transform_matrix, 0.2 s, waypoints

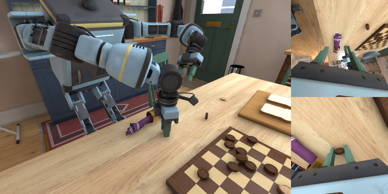R 633 -29 19, -1 1 -100, 80 -60 -1, 29. L 544 203 134, 14 -66 -74, 94 -14 30, 67. Base. Camera 882 -373 388, -63 61 -48, 70 71 -1
right matrix: 0.597 0.802 -0.007 0.633 0.802 -0.597 0.008 -0.029 0.002 -0.010 -1.000 0.019; gripper: 0.029
left matrix: 0.306 0.942 0.136 0.544 0.735 -0.143 -0.663 0.203 -0.605 0.303 -0.736 0.134; gripper: 0.067
base: 0.000 0.000 0.000

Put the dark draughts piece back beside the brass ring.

right matrix: 0.597 0.802 -0.006 0.633 0.802 -0.597 0.007 -0.029 0.002 -0.009 -1.000 0.016; gripper: 0.020
left matrix: 0.306 0.942 0.136 0.544 0.735 -0.143 -0.663 0.203 -0.606 0.303 -0.736 0.134
